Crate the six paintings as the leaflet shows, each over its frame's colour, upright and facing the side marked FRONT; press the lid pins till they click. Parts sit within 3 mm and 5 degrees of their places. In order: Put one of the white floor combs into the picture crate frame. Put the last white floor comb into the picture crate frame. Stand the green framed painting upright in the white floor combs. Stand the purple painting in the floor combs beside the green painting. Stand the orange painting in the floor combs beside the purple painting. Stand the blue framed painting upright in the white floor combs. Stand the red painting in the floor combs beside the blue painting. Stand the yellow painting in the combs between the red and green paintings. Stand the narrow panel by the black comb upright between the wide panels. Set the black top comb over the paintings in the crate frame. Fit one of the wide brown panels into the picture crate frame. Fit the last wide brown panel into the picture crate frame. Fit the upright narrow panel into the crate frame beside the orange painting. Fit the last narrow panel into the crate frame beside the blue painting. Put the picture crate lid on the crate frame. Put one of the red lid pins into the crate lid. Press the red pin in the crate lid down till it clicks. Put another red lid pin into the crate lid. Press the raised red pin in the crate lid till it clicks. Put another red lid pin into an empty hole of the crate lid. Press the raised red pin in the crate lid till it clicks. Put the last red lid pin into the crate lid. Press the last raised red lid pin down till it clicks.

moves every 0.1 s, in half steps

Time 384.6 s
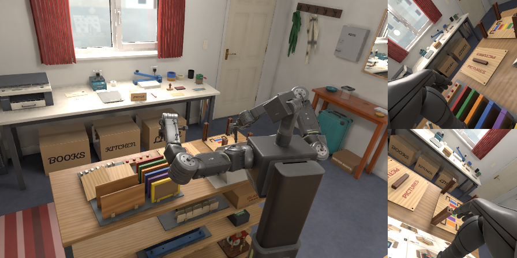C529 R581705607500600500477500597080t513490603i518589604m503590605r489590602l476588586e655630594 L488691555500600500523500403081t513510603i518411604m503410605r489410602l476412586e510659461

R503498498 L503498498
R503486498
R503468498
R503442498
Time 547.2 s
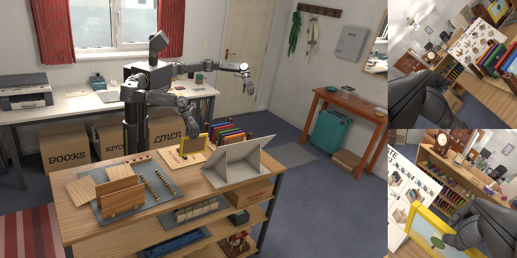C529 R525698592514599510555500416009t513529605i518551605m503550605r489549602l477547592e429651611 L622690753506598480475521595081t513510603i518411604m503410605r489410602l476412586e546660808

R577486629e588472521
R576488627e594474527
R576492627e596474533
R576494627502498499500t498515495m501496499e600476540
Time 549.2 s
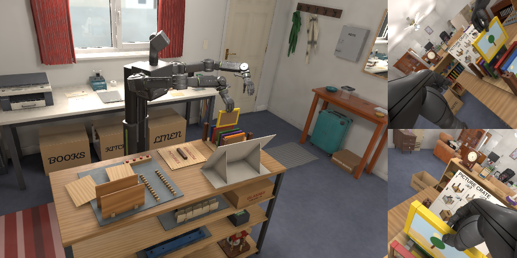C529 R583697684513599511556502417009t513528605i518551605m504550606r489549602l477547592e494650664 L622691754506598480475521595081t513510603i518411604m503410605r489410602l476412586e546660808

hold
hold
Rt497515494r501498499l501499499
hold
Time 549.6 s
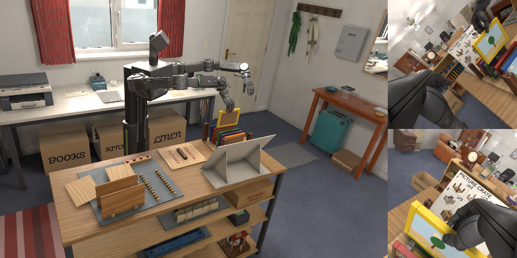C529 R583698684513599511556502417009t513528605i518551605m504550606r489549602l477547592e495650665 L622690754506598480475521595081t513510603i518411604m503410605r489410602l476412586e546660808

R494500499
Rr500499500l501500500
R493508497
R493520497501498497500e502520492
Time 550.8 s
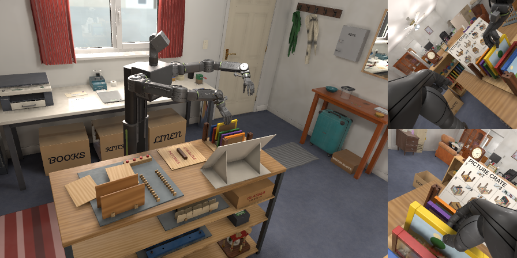C529 R583722684516598511558500419009t512528604i518550605m504550606r490549602l477548592e495668661 L622691754505598480475521595081t513510603i518411604m503410605r489410602l476412586e546661808

R494542499e500534507
R494522499
R494510499
hold
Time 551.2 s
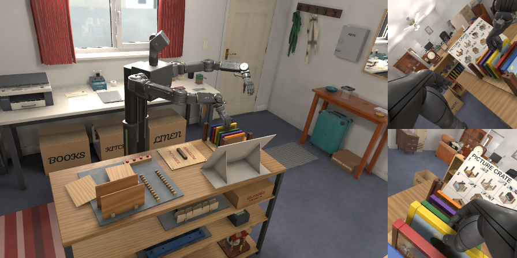C529 R582727684516598511558500419009t512528604i517550605m504550606r490549602l477548592e495673662 L622690754506598480475521595081t513510603i518411604m503410605r489410602l476412586e546660808

hold
hold
hold
hold
Rt500515495i500493498m500496498l499499500
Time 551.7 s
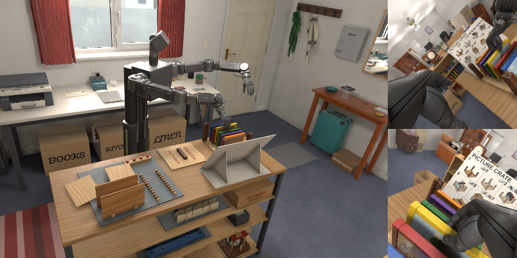C529 R582728684516598511558500418009t512528604i517550605m504550606r490549602l477548592e495673661 L622691754506598480475521595081t513510603i518411604m503410605r489410602l476412586e546660808

R495498496
hold
Ri500492497l501498499
hold
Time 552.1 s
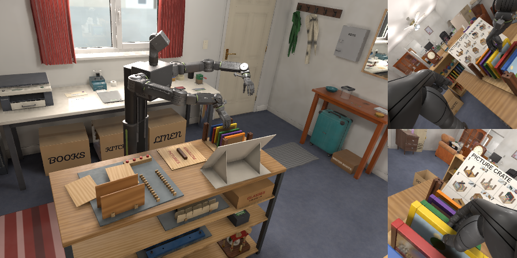C529 R582728684516598511558500418009t512528604i517551605m504550606r490549602l476547592e495673661 L622690754506598480475521595081t513510603i518411604m503410605r489410602l476412586e546660808

hold
R497502502
R497506502499500498500r500499500l500501500
R497512502
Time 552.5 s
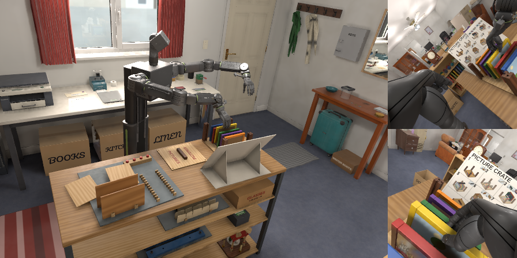C529 R582728684516598511558499418009t513528604i517550605m504550605r490549602l477547591e495673661 L622690754506598480475521595081t513510603i518411604m503410605r489410602l476412586e546660808

R497518502
R497522502499500498500e503522512
R496520501e501526509
R497514499
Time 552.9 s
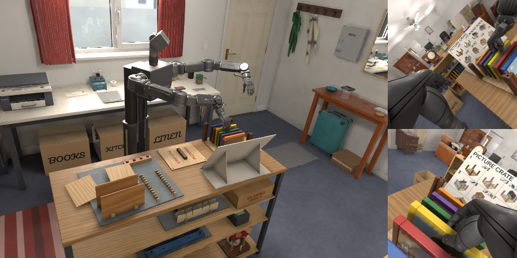C529 R583731684517598510558498419009t513528604i517550605m504550605r489549602l477548592e495676662 L622690754506598480475521595081t513510603i518411604m503410605r489410602l476412586e546660808

hold
hold
hold
hold
R494496499
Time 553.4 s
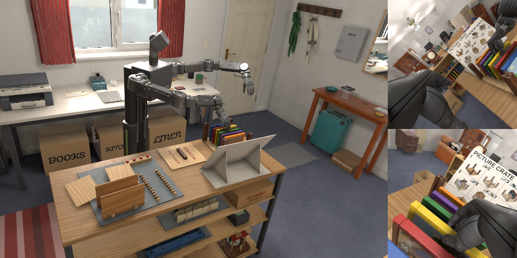C529 R583732684517598510558498418009t513528604i517550605m504550605r489549602l477548592e495678662 L622691754506598480475521595081t513510603i518411604m503410605r489410602l476412586e546660808

R494490499
R494484499
R497480499
R497480499
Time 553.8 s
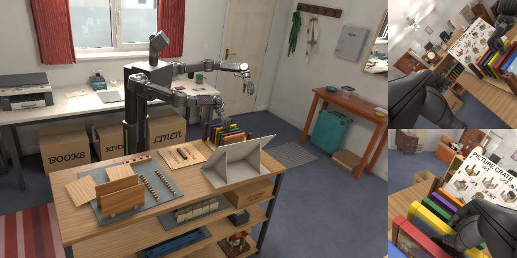C529 R582730684517598510558498418009t512528604i517550605m504550605r489549602l477548592e495677662 L622691754506598480475521595081t513510603i518411604m503410605r489410602l476412586e546660808

R497482499
hold
hold
hold
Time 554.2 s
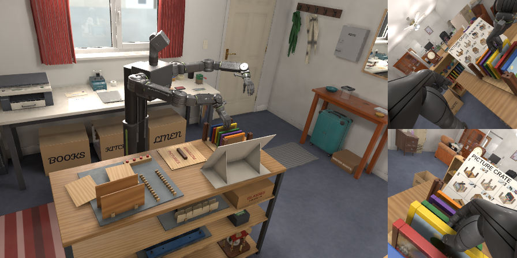C529 R583728684517598510558498418009t512528604i517550605m504550605r489549602l477548592e495676662 L622691754506598480475521595081t513510603i518411604m503410605r489410602l476412586e546660808

hold
R494502499498500501500
R494506499
R496510501497502502500
R496514501
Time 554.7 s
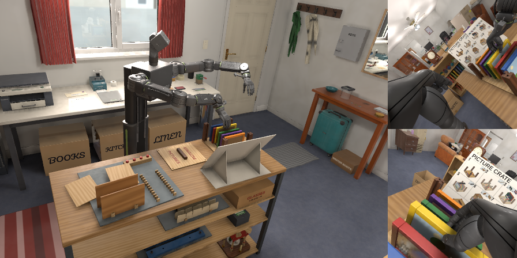C529 R582729684516598509558498418009t512528604i517550605m504550605r489549602l477548592e495676662 L622690754506598480475521595081t513510603i518411604m503410605r489410602l476412586e546660808

R496514501
R496516501
R497514499
R496510498500500500500
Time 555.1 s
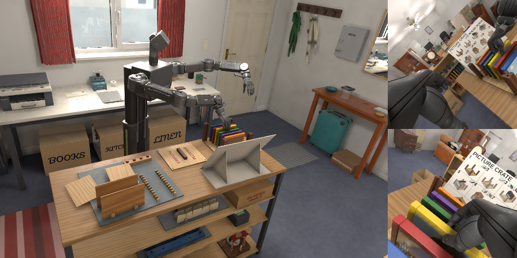C529 R582731684516598508557498418009t512528604i517550605m504550605r489549602l477548592e495677663 L622691754506598480475521595081t513510603i518411604m503410605r489410602l476412586e546660808

hold
hold
hold
hold
R494500502t500507498i500496499m500498499
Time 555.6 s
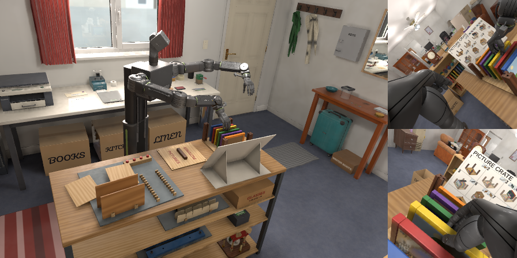C529 R582732684516598508557498418009t513528604i517550605m504550605r489549602l477548592e495678663 L622690754506598480475521595081t513510603i518411604m503410605r489410602l476412586e546660808

R493500504t500501500i500499500m500499500r500499500
Rt500499500i500501500m500501500r500501500l500501500
R494498502t500499500i500502500m500502500r500502500l500502500
R496488501t500498500i500503500m500503500r500503500l500503500
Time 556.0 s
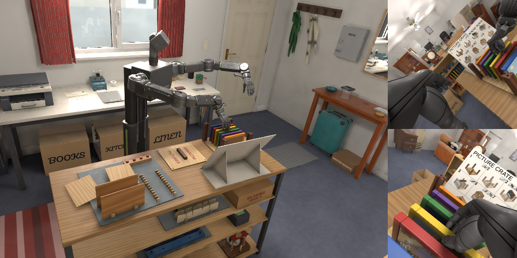C529 R582732685516598508557498418013t513526605i518552605m503551606r489550602l477549592e495678663 L622690754506598480475521595081t513510603i518411604m503410605r489410602l476412586e546660808

R497476499t500498500i500503500m500503500r500504500l500504500
R497458499t500497500m500504500r500505500l500505500
R498442497t500499500i500501500m500502500r500503500l500505500
R498436497t500494500i500506500m500507500r500507500l500510500e506458498
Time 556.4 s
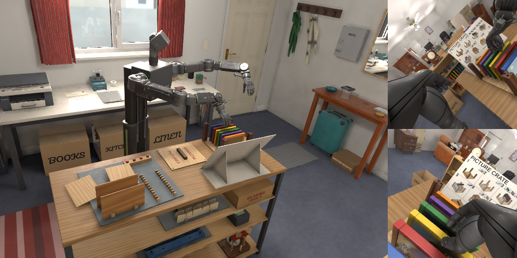C529 R582725685516598508557498418019t512524605i518555605m503555606r489555602l477555592e495675663 L622691754505598480475521595081t513510603i518411604m503410605r489410602l476412586e546660808

R497442495r500506500
R498458497
hold
Rr500501500l500501500
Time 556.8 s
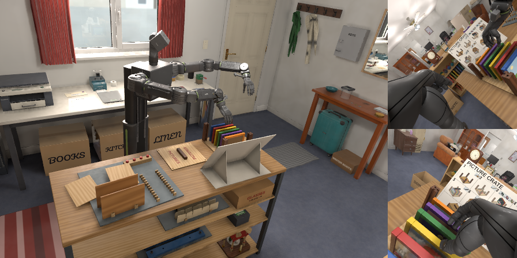C529 R582718684516598508557498418029t512519605i518560605m503561606r489561602l477562592e495670662 L622690754506598480475521595081t513510603i518411604m503410605r489410602l476412586e546660808

hold
hold
hold
B499496498
B497488494
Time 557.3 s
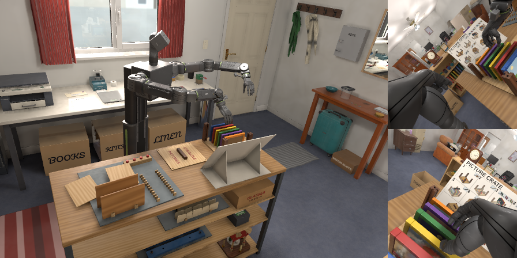C529 R582718683515598508557498418030t512518605i518560605m503561606r489561602l477563592e495670661 L622691753505598479476521595081t513510603i518411604m503410605r489410602l476412586e546660807

B495478490
B493470487
B490462483
B488455480
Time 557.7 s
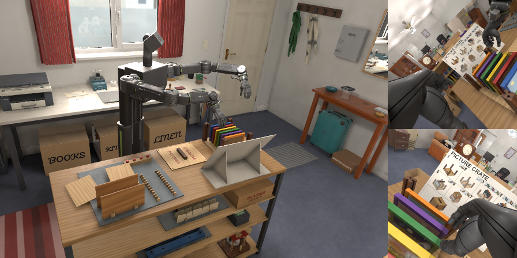C529 R568718665516598507553498415030t512518605i518560605m503561606r489561602l477563592e482670649 L611691733504598480480521596081t513510603i518411604m503410605r489410602l476412586e539660794

R494500502500500500500 B487449477
B486444474
B484439472
R496500498 B483436471
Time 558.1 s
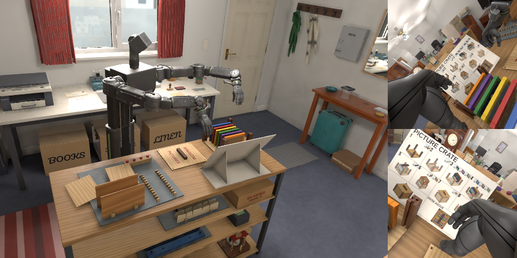C529 R543719637516598506546498411030t512518605i518560605m503561606r489561602l477563592e457670628 L592691701503598479488521597081t513510603i518411604m503410605r489410602l476412586e525660768

B483434470
B483434470
B482434470
B483435470
